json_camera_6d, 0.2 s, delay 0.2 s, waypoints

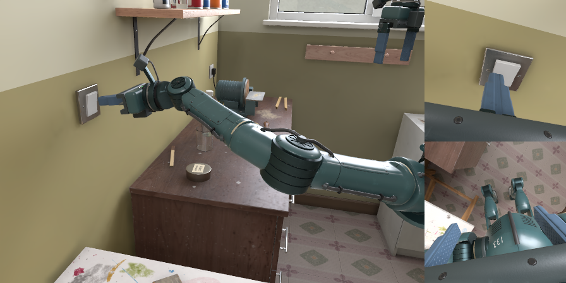R 468 -218 848, -3 92 38, 84 -18 51, 110. L -262 -99 794, -95 3 31, 28 -37 89, 0. Camera 560, 3 -92 -38
{"right": {"position": [0.468, -0.218, 0.848], "rotation": [-0.537, -0.337, 0.774, 0.843, -0.182, 0.506], "gripper": 0.110}, "left": {"position": [-0.262, -0.099, 0.794], "rotation": [-0.145, -0.929, -0.342, 0.279, -0.370, 0.886], "gripper": 0.000}}

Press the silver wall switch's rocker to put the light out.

{"right": {"position": [0.468, -0.218, 0.848], "rotation": [-0.537, -0.337, 0.774, 0.843, -0.182, 0.506], "gripper": 0.110}, "left": {"position": [-0.271, -0.103, 0.809], "rotation": [-0.146, -0.928, -0.342, 0.278, -0.370, 0.886], "gripper": 0.000}}
